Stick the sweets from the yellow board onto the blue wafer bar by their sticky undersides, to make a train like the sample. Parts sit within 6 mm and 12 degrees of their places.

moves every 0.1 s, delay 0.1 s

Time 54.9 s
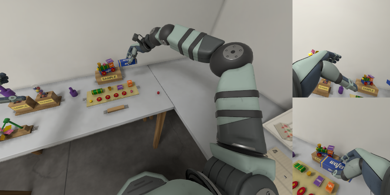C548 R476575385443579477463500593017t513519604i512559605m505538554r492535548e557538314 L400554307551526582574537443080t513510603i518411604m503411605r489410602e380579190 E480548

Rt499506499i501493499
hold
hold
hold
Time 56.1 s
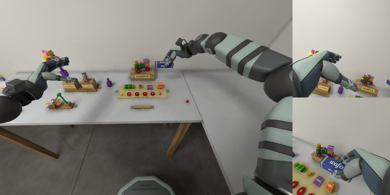C547 R529576384438579497495500600017t513518605i513558605m505538554r492535548e582538291 L431554335575526561551537422080t513510603i518411604m503411605r489410602e374579231 E499547

hold
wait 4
Li499500500m500511500r500504501
Li497500500m500533492r500523499
Li496500500m501547473r501550481
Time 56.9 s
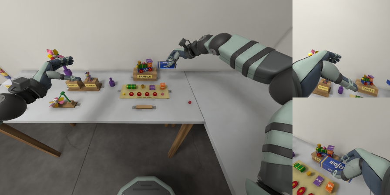C547 R531576383438579498497500600017t513518605i513558605m505538554r492535548e583538290 L433554336576526560550537422080t513510603i517411604m503418605r489413603e374579233 E500547

Li496500500m502538461r502549460
Lm502519467r503529457
hold
hold
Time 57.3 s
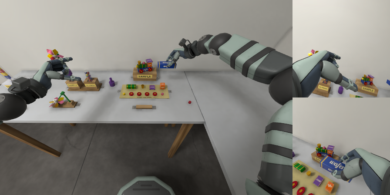C547 R531576383438579498497500600017t513518605i513558605m505538554r492535548e583538290 L433554336576526560550537422060t513510603i513411604m505463566r492467562e374579233 E500547

Lr500500496
R501501497500498500500 L502500500500500502500t500498501i500507502
R501504493500495500500 L506504501500501505500t500494501i500510498
R502509487500490500500 L511508504499502509500t500492500i500512493
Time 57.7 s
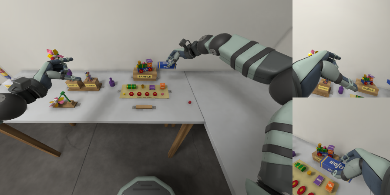C547 R531576383439579497495500600017t513518605i513558605m505538554r492535548e583538290 L433555336575527560549537422057t513510604i513415605m506463563r492467555e374579233 E500547

R503513482500486500500 L515511506499504514500t500490496i500511488
R504516479500483500500 L518514508499504517500t500491494i500509489
R503517478500481500500 L520515509499504518500i500509493
R502517478500481500500 L520515509499504518500i500503497
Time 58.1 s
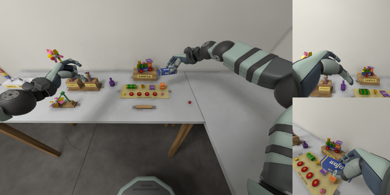C547 R531582375441579484474500596017t513518605i513558605m505538554r492535548e587541289 L439561340571543556537545419034t513494603i513431593m506463563r492467555e374574237 E500547

R502517478500481500500 L519516509499505518500t500502491i500503499
R501517477500481500500t500507499 L520516509499505519500t499499488i500502500
R501517477500481500500 L520516509499504519500t500494491
R502517478500481501500 L520516509499504518500t501492494
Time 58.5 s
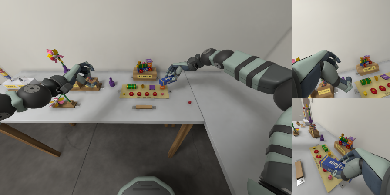C547 R532590365448579468448500585017t513518605i513558605m505538554r492535548e590544289 L447569344560562550518551416031t513493595i513435591m506463563r492467555e376565245 E500547

R502517478500481500500 L520516509499504518500t500499501i500503500m500500499
R501517478500481500500 L520515508499504518500t499503501i500501500
R500516477500481500500 L520515508499504518500t500499499i500499500
R501517477499482500500 L520516509499505518500i500499500
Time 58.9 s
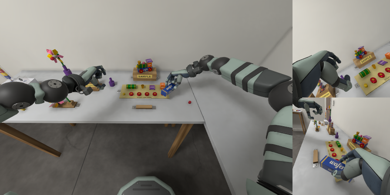C547 R533597356458579455426499567017t513518605i513558605m505538554r492535548e591547291 L455576348544577546499552414028t513491593i514437591m506463562r492467555e381554255 E500547

R501517477500482500500 L520517509499505518500
R501518477500481500500 L520517509499504518500t500497499
R501517477500481500500 L520516509499504519500t500496499i500503499
R500515479500483500500 L520517509498504519500t500499500i500499500
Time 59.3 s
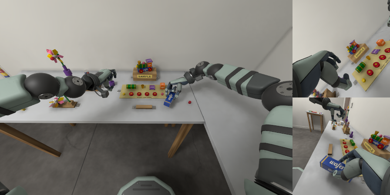C547 R534605346472579445411500545017t513518605i513558605m505538554r492535548e589550293 L463584352525587542480547414024t513487591i513436591m506463562r492467555e390545266 E500547

R500512483500486500500 L520517508499504518500t500499500i500499500
R500509488500490499500 L520517508499504518500e534487526
R500507492500494499500 L520516509499504518500e536489526
R500505495500496500500 L520516509499505518500e539490524
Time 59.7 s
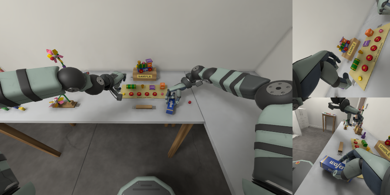C547 R534610340483579441404500528017t513518605i513558605m505538554r492535548e587551294 L471592356503592539463537415022t513485591i514436591m506463562r492467555e403537276 E500547

R501506497 L520517509499505519500e542492522
R500506498 L520518509499504519500e543495521
R500506498 L520518509499504518500
R500504499 L520517508499504518500
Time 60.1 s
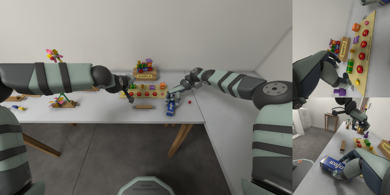C547 R534613339484579441403500525017t513518605i513558605m505538554r492535548e586552295 L479599361480590538449523417022t513485591i514436591m506463562r492467555e420533286 E500547

R500504499t500509498i501492498 L519517508499504518500
Rt500511498i501491498 L518517508499504516500
Rt500512497i501490498m500500499r500501499 L515514507499503514500
Rt500514497i502488497 L511510506499503510500
